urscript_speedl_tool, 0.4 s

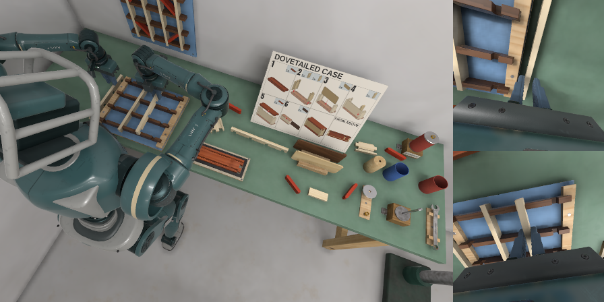R -244 834 624, 0 100 0, 96 0 -29, 11. L -452 853 705, 0 100 0, -94 0 35, 17. Base. Camera 1783, 5 91 41, 100 -6 0

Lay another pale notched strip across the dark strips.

speedl(in_tool([0.000, -0.019, 0.024, -0.02, 0.00, 0.09]), a=5) # right
rq_move(254) # right
speedl(in_tool([0.000, 0.000, 0.000, 0.00, 0.00, 0.00]), a=5) # left
rq_move(215) # left
set_base([0.000, 0.000, 0.000])
